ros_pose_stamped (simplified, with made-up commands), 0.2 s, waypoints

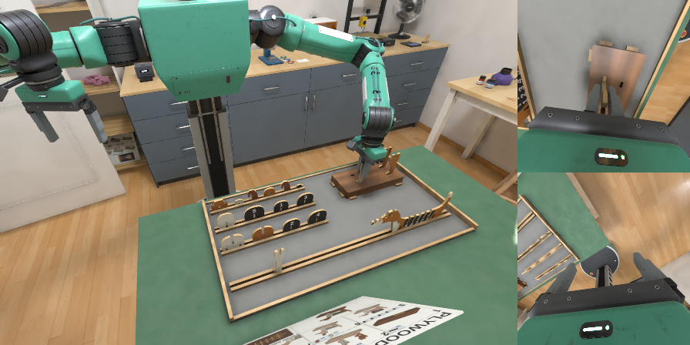R 427 -348 391, -1 0 -100, -39 -92 0, 110. L 484 453 93, 0 0 -100, -100 0 0, 16. Base. Camera 1040 -106 687, -74 23 -64, 32 95 -3
right_pose: {position: {x: 0.4269, y: -0.3477, z: 0.3907}, orientation: {x: 0.980, y: -0.198, z: -0.003, w: 0.001}}
right_gripper: {position: 0.1100}
left_pose: {position: {x: 0.4837, y: 0.4530, z: 0.0931}, orientation: {x: -0.709, y: 0.705, z: 0.000, w: 0.002}}
left_gripper: {position: 0.0157}
base: {forward: 0.0000, left: 0.0000, turn_left: 0.000}

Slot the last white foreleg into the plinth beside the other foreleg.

right_pose: {position: {x: 0.4269, y: -0.3479, z: 0.3907}, orientation: {x: 0.980, y: -0.198, z: -0.003, w: 0.000}}
left_pose: {position: {x: 0.4834, y: 0.4528, z: 0.1271}, orientation: {x: -0.709, y: 0.705, z: 0.001, w: 0.001}}
